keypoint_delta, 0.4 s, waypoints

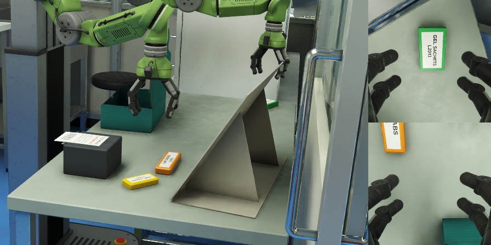R -57 427 1530, 1 100 0, -99 1 14, 73, tips 18 -44 146, 18 45 147, -18 45 147, -18 -44 146. L 330 417 2095, -1 100 -1, 77 0 -64, 76, tips 18 46 147, 18 -46 147, -18 -46 147, -18 46 147. Base. Camera 1342, 2 29 96, 100 -6 0

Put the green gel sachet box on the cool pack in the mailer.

R501500500504501499495501500t500500500i500500500m500501500r500500500 L492598485501499507504499497t500500500i500500500m500500500r500500500 B500500500
